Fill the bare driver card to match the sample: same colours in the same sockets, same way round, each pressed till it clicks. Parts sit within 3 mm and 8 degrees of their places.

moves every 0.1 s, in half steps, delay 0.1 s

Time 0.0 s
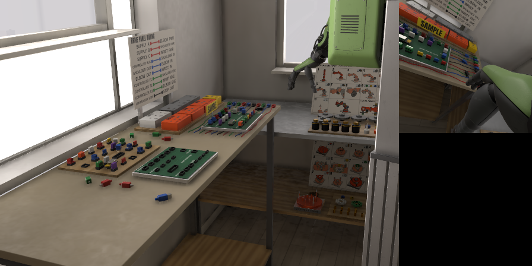C517 R603601720500600500426500567096t515488623i521606624m504606625r487607622e656492725

hold
B500500504
B501500514
B502500528
R496500501 B503500542
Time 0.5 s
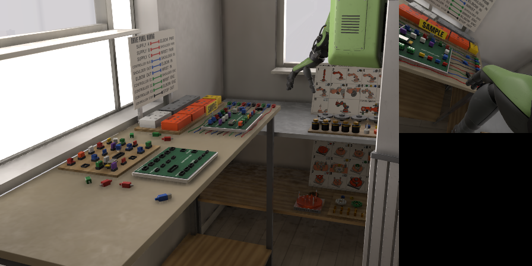C517 R600601719500600500424500565096t515488623i521606624m504606625r487607622e654492725

B504500554
R496500499 B504500564
B505500572
B505500577
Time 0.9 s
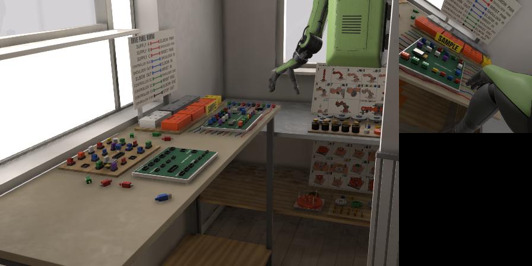C517 R580601714500600500415500553096t515488623i521606624m504606625r487607622e634491728

B506500579
B505500579
B505500576
R500498498 B505500571
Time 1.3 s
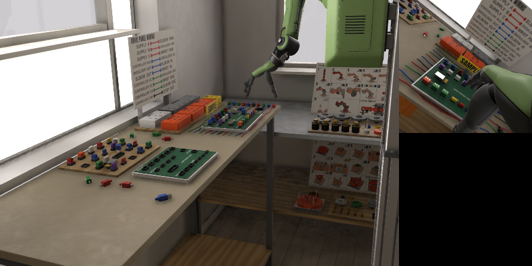C517 R554601701500600500405500532096t515488623i521606624m504606625r487607622e604491727

B505500562
B504500552
R502500502 B503500539
B502500526
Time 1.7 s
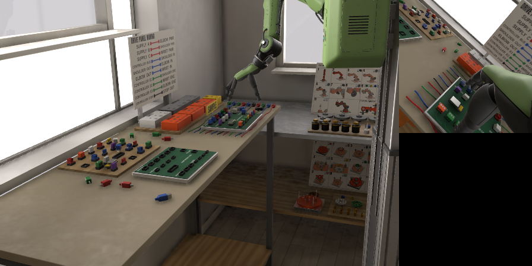C517 R537601687500600500401500516096t515488623i521606624m504606625r487607622e580491721

B501500512
R502500502 B501500507
B502500512
B504500523
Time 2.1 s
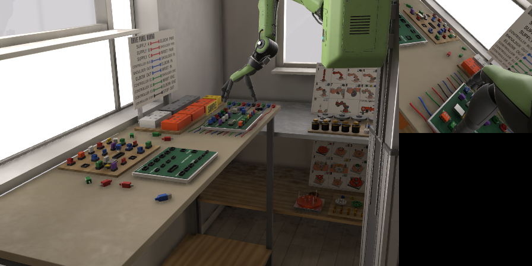C517 R534601684500600500401500512096t515488623i521606624m504606625r487607622e574491719

B507500534
R495500497 B509500544
B510501554
B511501562
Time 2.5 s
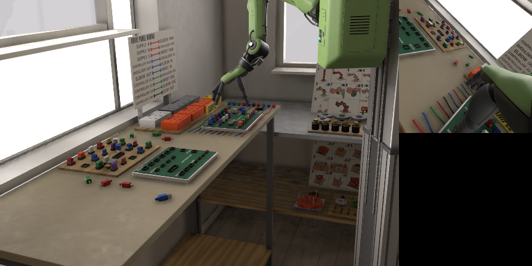C517 R523601674500600500400500501096t515488623i521606624m504606625r487607622e561491714

B513501568
B514501574
B515501579
R497500497 B516501583
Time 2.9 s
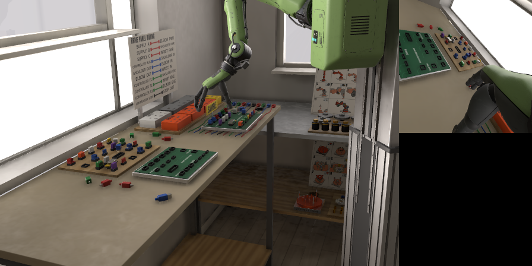C517 R506601652500600500402500481096t515488623i521606624m504606625r487607622e536491700

B517501585
B517501586
B516501585
B515501583
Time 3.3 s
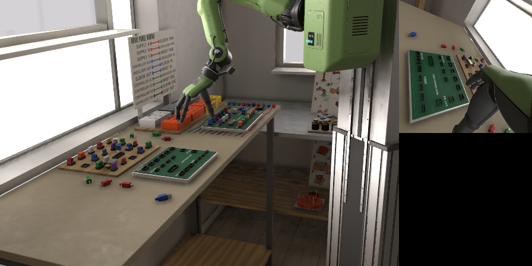C517 R490601622500600500409500458096t515488623i521606624m504606625r487607622e509491675

B515501580
B515501575
B514501569
B512501562
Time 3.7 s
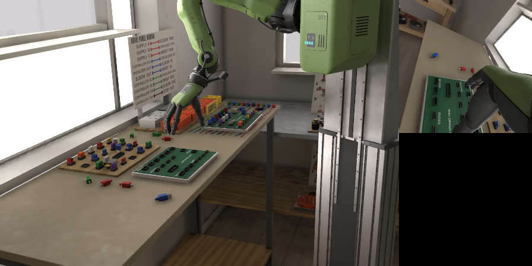C517 R484601592500600500421500439096t515488623i521606624m504606625r487607622e490491646

R502498502 B510501554
R503498503 B508501544
B507501534
B505501524
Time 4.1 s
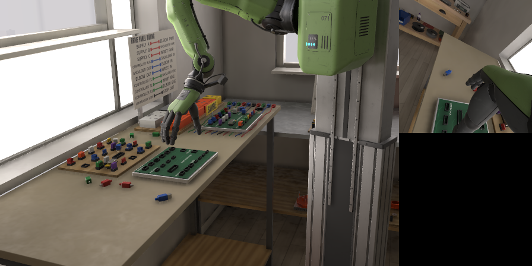C517 R483601571500600500430500428096t515488623i521606624m504606625r487607622e480491625

R498500502 B503500513
hold
hold
hold
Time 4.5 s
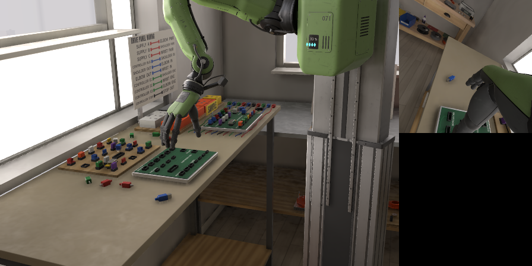C517 R483601566500600500433500426096t515488623i521606624m504606625r487607622e478491619

hold
hold
hold
Rr500499500
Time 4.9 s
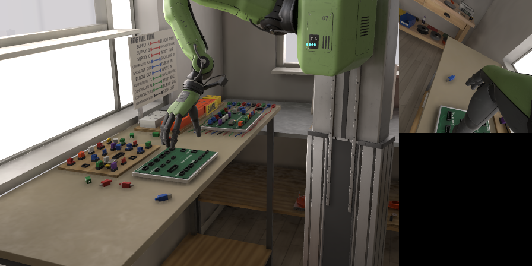C517 R483601566500600500433500426096t515488623i521606624m504606625r487607622e478492619

Ri501500500m501500500r500482501
Ri502500500r501452490
Ri502500500m502500500r502438461
Rr502458450
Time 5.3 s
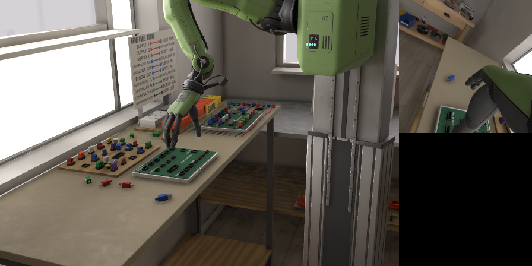C517 R483601567500600500433500426096t515488623i523605624m505606625r488569617e478492619

Rr502484463
Rr501498481
Rr500500492
hold
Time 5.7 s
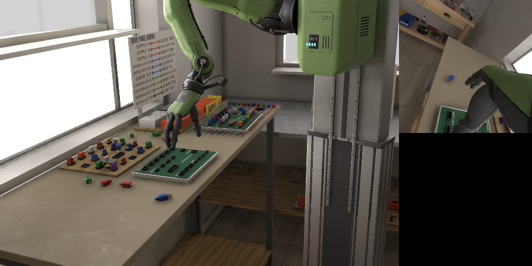C517 R483601567500600500433500426096t515488623i523606624m506606625r490540569e478492619

R500490500e500490500
R500474500e500474500
R500460500e500460500
R500454500e500456502
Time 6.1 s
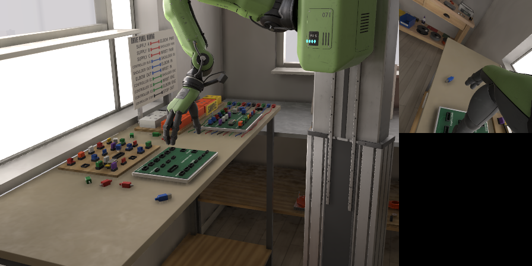C517 R483598567500600500433500426096t515488623i523606624m506606625r490540566e478489619

R500458500e500460502
R500472500e500472502
hold
hold
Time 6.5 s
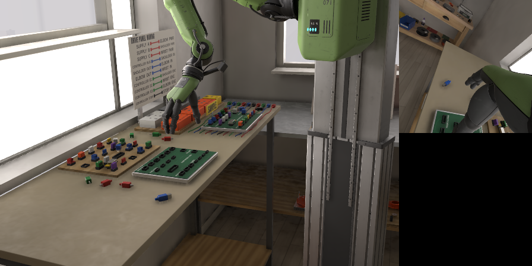C517 R483591567500600500433500426096t515488623i523606624m506606625r490540566e478481619

hold
hold
hold
R495502507498504502500t500507501i500489501m500493500
R487506517497510503500t500512501i500485501m500488500
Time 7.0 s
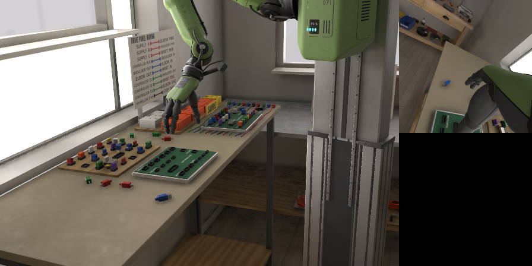C517 R483591567500600500433500426096t515488623i523606624m506606625r490540566e478481619

R478510532495516505500t500512501i501487500m500488500
R470512542494522508500t500512500i501489500m500488500
R461514554492528510500t500513500i500488500m500488500
R455516564492536510500t500513500i500488500m500488500
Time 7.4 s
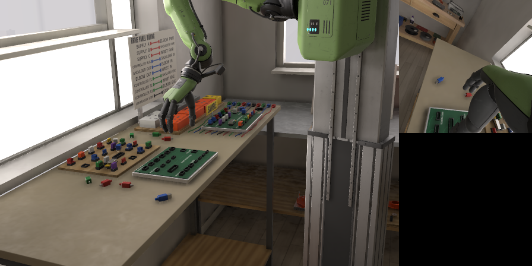C517 R479593572497600497425495433073t515502624i524588625m506592625r490540566e478488631

R452518570492542512500t500512500i500488500m500488500
R451518573492544512500t500511500i500489500m500488500
R451520573492546512500t500509500i500495500m500489500
R452522570492550512500t500504500i500496500m500495500
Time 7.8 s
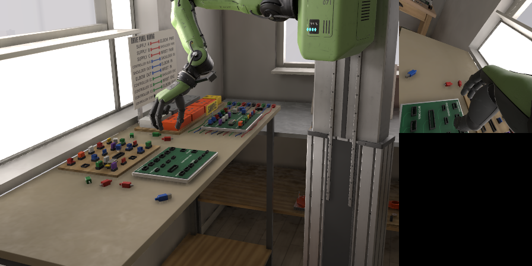C517 R469596586487599493411486457041t515518624i524572625m506576625r490540566e486504655

R452522568494550512500t500503500m500497500
R453522564496550509500t500501500
R452522560500552508500t501509498i499495499m500494498r500500498
R450522559502552508500t500503500i500499500m500498500r500500499
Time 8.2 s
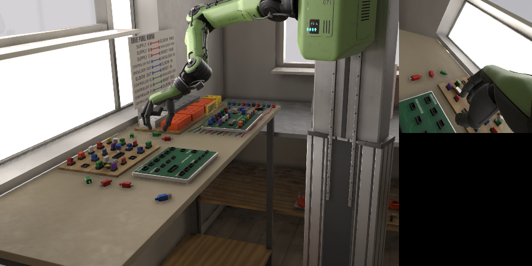C517 R459601600478597495403478491031t515523624i524569625m506570625r490540566e501526671

R449522557505552505500t500500501i500501500m500501500
R448520559509550502500t499497501r500500501
R448522559512550499500t500499500
R446520561514550497500
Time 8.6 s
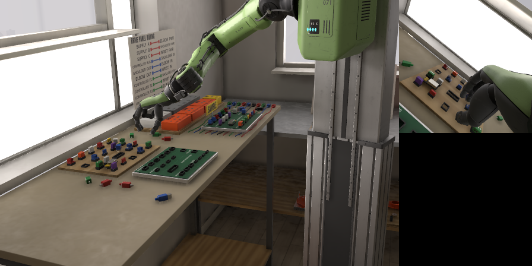C517 R449607613476597507407475526028t515525625i524568625m506569625r490540566e512548670

R444518562515550493500
R445516564516546490500
R450516559513540487500
R457514553511534487500
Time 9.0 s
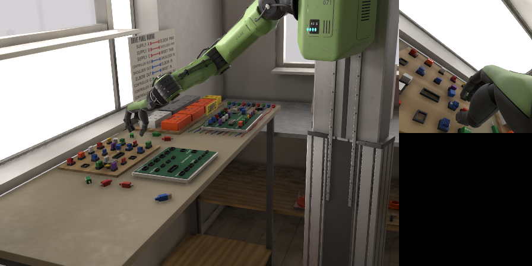C517 R438612626487596524420475554029t515525624i524568625m506569625r490540566e511560658

R467514542508526488500
R478512530504518491500
R489512517503510493500
R497510507501504496500
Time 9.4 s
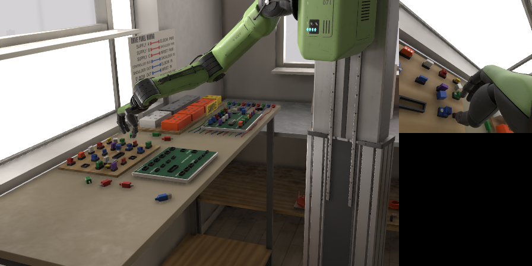C517 R432616634501595530429479568029t515525624i524568625m506569625r490540566e507563649

R500506502500502498500
hold
R500498500
hold
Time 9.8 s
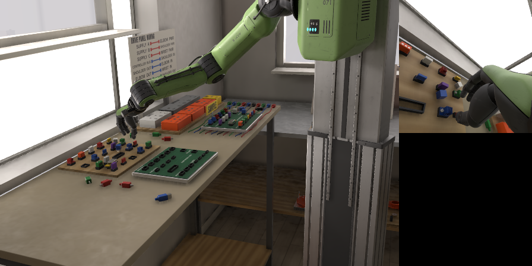C517 R431617635504595530431481570029t515525624i524568625m506569625r490540566e506564647

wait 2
R502520498498498498500
R503540495493498497500
R503544495493498497500
R500532498496500499500
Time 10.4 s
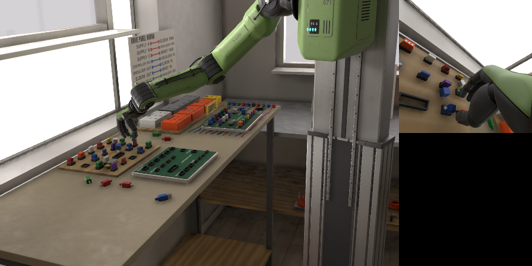C517 R432621634505596528430483569029t515525624i524568625m506569625r490540566e507565647

R500520498496500499500
R500512500
R500506500
hold
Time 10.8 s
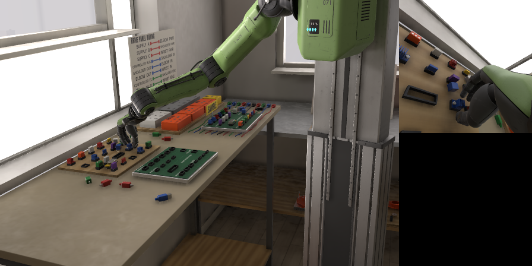C517 R432626634506597525430486570029t515525624i524568625m506569625r490540566e508567645

hold
hold
R500498498t500505500i500495500m500496500
hold
Rt500505500i500495500m500496500
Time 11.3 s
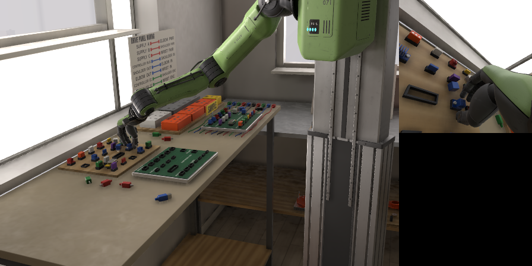C517 R432626634506597525430486570024t515527624i524566625m506567625r490540566e508567645

R502498500t500504500i500495500m500496500
Rt500504500i500495500m500496500
Rt500504500i500495500m500496500
R500494500t500504500i500495500m500496500
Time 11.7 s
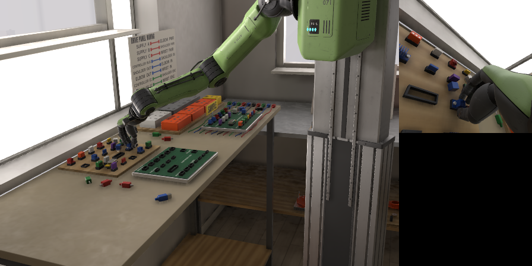C517 R432626634505597525430486570013t515533624i524560626m506562625r490540566e508567645

R500488500502500500500t500504500i500499500m500496500
R500484498t500500499i500500499m500495500
R502480498502498502500t500499499m500495500
R503476497503494503500t500499500m500495500
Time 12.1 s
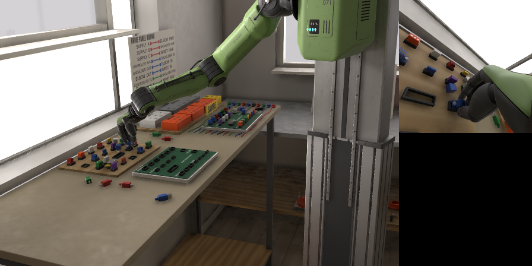C517 R432624634505596526430485569009t515534624i524560626m506557625r490540566e508566645

R504472499505486505500m500495500
R507470494506476507500t500503499i499499499m500499499
R512468489508466506500t501511497i499495499m500497498r500500498
R519474483509456504500t502517495i498491498m500495497r500500497
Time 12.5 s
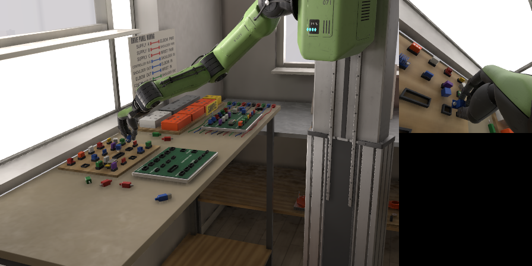C517 R433618633498595530422479559006t515534624i524559625m506552624r490540566e509564651

R520478481511450502500t502516495i498490497m500494497
R520486479510448500500i498488496r500500497
R520490479512446497500i498487495m499496498r500500497
R518494480513446495500
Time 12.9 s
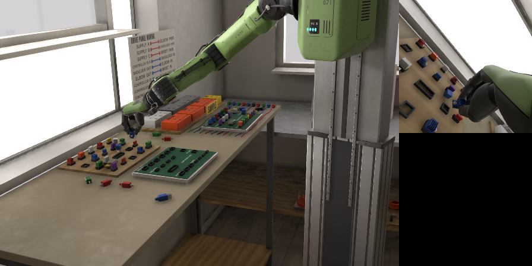C517 R436613630485593534407475527001t514538623i524560626m506549623r490540562e511556662

R516494480515448493500t503512496i497488496m499497499r500501497
R514496480517448492500t503509497i498490497m500499500
R512496481517448492500r500501497
R510498479517448492500i498489496r500501497
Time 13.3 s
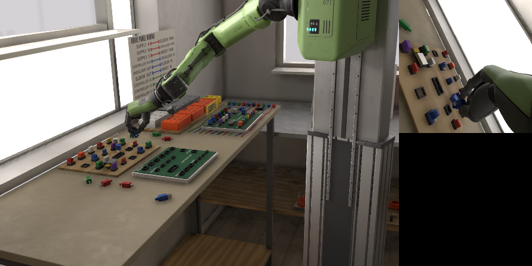C517 R439612626476590537403479487001t514537624i524559626m505549623r490541559e510544670

R507498478517448492500
R504498474517448492500
R500498471515448493500
R493496467512448491500t503511496r500501499
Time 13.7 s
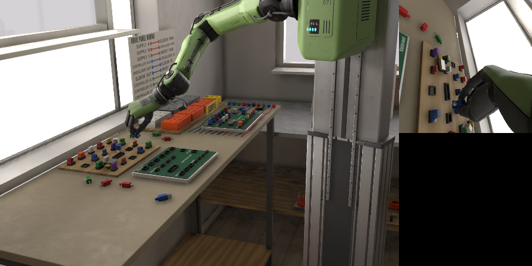C517 R439611621467587537414488450001t514537624i524559626m506549623r490542556e504531672

R487494462510448492500t503512496i497489496m500498499
R484496458506448490500t503513496i497488496r500501500
R487498460501448487500
R492500463499450486500t504514495i498487495m500498499
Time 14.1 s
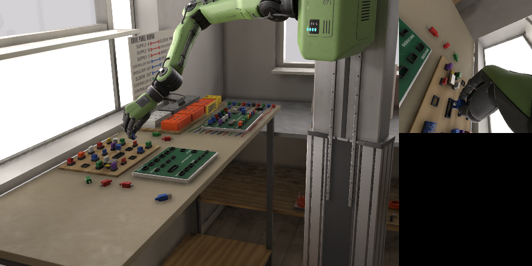C517 R436610613459587529438497421001t514537624i523559626m506548623r490543556e497519668

R496500466495454485500t504515495i498486495m500497499
R502500473492458483500
R508498480492460481500
R516500488492460481500
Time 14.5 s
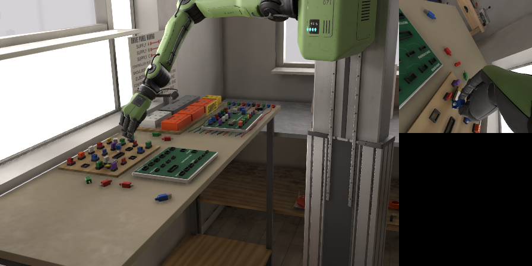C517 R436610606463592513466499406001t514537624i525558626m506548624r490543556e492512663

R521500495491462479500
R528498504491464479500
R533496511491464477500
R538494516489462478500
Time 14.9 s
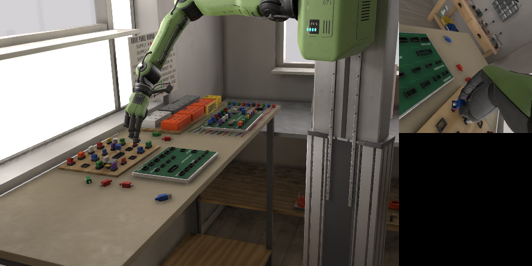C517 R441610605474597498493496400001t514537624i525558626m506548624r490543556e490510661

R541490519489460480500
R540480515488456484500
R539468508489454486500
R540468503492450490500
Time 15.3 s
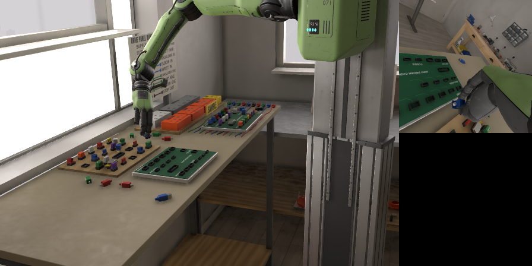C517 R450607608489598485521487403001t514537624i525558626m506548624r490543556e489509660

R541474501495448495500
R535480492498450500500
R527484484501454504500
R520490481503462503500
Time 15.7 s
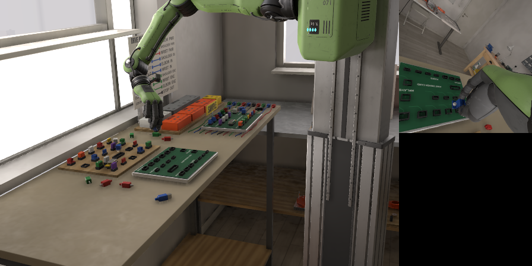C517 R457602607498598479553483417001t514537624i525558626m506548624r490543556e485505654

R515492484503472503500t505514495i497486494
R510494490502480502500
R507496494500488500500
R503498497500494500500
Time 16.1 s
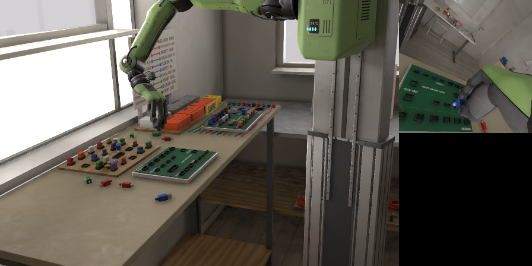C517 R460601604500598481569486429001t515537624i525558626m506548623r490543556e482501646

hold
hold
hold
R502500500
R502508500e500508500
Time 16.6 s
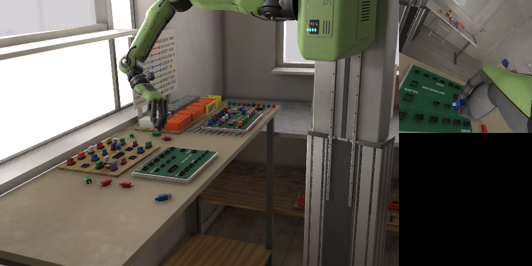C517 R460601604501598480570485430001t515537624i525558625m506547623r490543556e481501645

R500524500e500524500
R500542500e500540500
R498554500i496485494m500499499e500548500
R498560500e500550500
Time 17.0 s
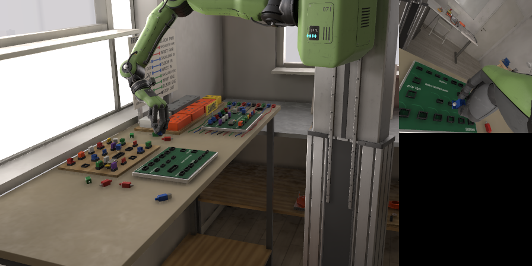C517 R460607604500598481570486430001t515537624i525558625m506547623r490543556e481505645

R500556498e500548500
R500550498e500546500
R498544498e500546500
R498536498e500544500
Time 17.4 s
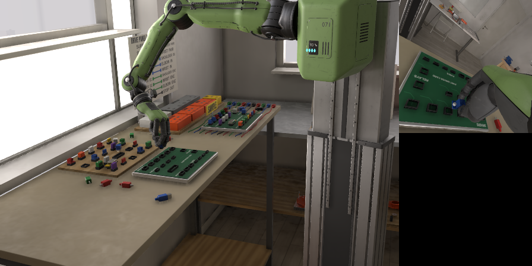C517 R461618605500598481570487429001t515537624i525558626m506548623r490543556e481516645

R498520498e500526500
hold
hold
hold
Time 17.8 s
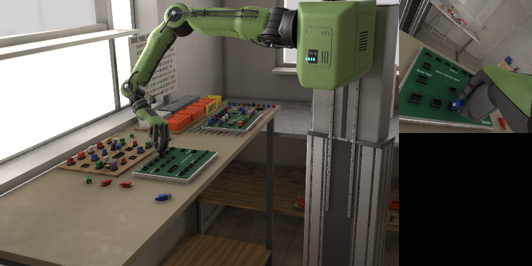C517 R460621604500598480570486430001t515537624i525558626m506548623r490543556e481522645

hold
R502506500502510498500
R502508498502518498500
R502510498502514500500
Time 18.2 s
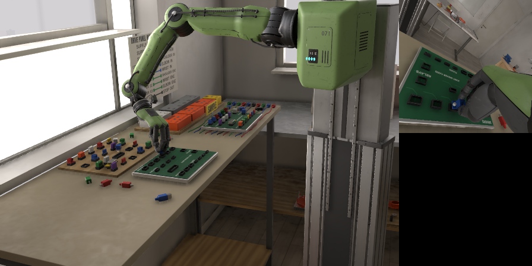C517 R460622604501598481566486427001t515537624i525558626m506548623r490543556e481522646

R502510500500506502500t506514495
R500506500500502502500
R500502500
hold
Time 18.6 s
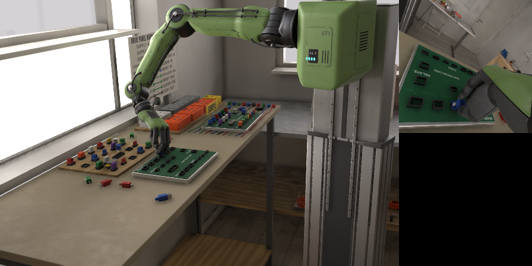C517 R460623604499598482563487423001t515536624i525558626m506548623r490543556e482523648

hold
R500506500500500502500t506519494i495483493m500497499
R500510500503502503500t506520493
R500514500503502505500i496482492
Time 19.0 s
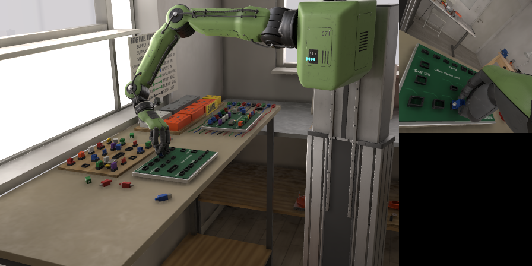C517 R460624604498598482563487423001t515537624i523558626m506547623r490543556e482523648

R500516500504502507500
hold
Rt503522491i498487496m499495497
hold
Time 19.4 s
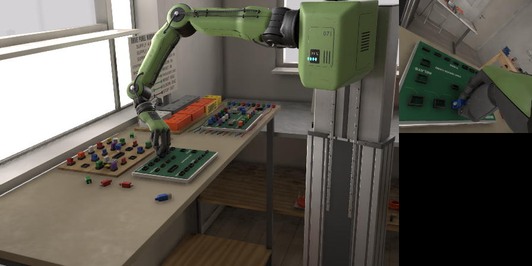C517 R460625604495598483563490423000t515537624i523558625m506546623r490543556e482523647

hold
R502506500500500500500t502516494i498490496m499497498
R503502497500500498500t501505499i499496499m500499500
R503498497499500496500t500499500i500500499m500501500
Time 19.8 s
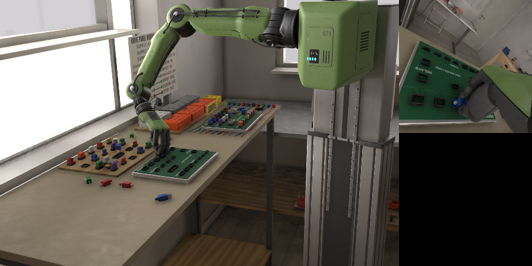C517 R460625604495598483563490423000t514538624i524559626m506546623r490543556e482523647

R502492498497498495500t500498500i500502500m501502500
R502482500496496493500t500497500i500503500m501504500
R498472502496496491500t500497500i499504500m500505500
R486462511495496489500t501488500i500510500m500518502r500498504
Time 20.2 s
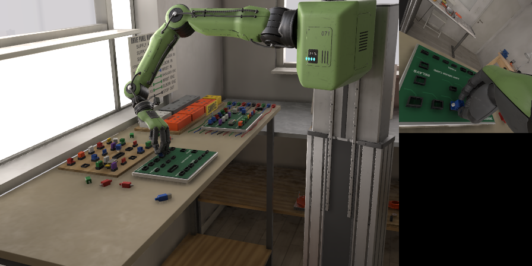C517 R460623604500598481564486424007t514534624i524562626m507549623r490543556e482522647

R474454522496494491500t501490500i500507500m500517502r500497506
R455448539499494494500t500494500m500513502r500497507
R442444552502494498500m500506501r500499505
R441446554504494501500t500501500i500499499r500500504
